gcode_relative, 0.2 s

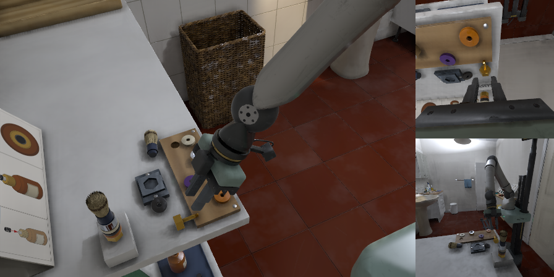R 343 419 79, 2 55 -84, -100 2 0, 26. Camera -20 505 636, 65 -22 -73, -39 -92 -6

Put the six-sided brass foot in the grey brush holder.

G91 G1 X-0.6 Y8.6 Z-25.2 A0.0 B0.0 C-0.4 S25.5
